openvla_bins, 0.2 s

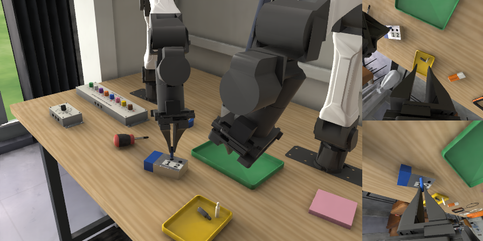R -21 62 732, 5 99 13, 99 -7 12, 7. L 103 60 571, -33 75 58, 75 58 -33, 26. Camera 445, 2 -89 -46

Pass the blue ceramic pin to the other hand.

128 129 126 127 127 128 0 128 128 128 128 128 128 87
